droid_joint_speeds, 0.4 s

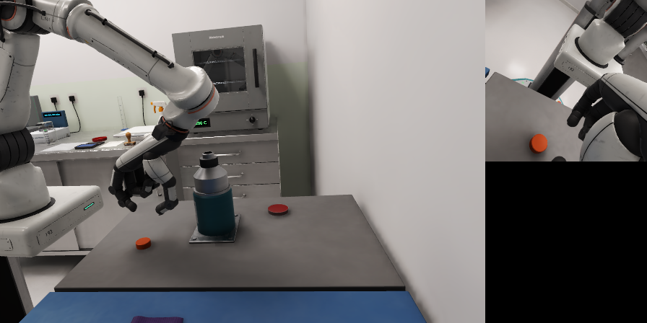R joints 6 26 98 -38 115 143, 468 -60 79, -3 0 -100, -99 12 3, 31, tips 22 30 160, 23 102 159, 9 62 105, -14 57 94, -30 56 85. Torso joints 507. Base. Camera 823 -668 370, -19 94 -28, 98 18 -8

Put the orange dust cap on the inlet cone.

[0.04, 0.03, 0.04, 0.11, -0.12, 0.13, 0.80, 0.003, 0.006, -0.008, 0.000, 0.001, 0.001, 0.000, 0.000, 0.000, 0.000, 0.000, 0.000, 0.000, 0.000, 0.000, 0.000, 0.000, 0.000, 0.000]
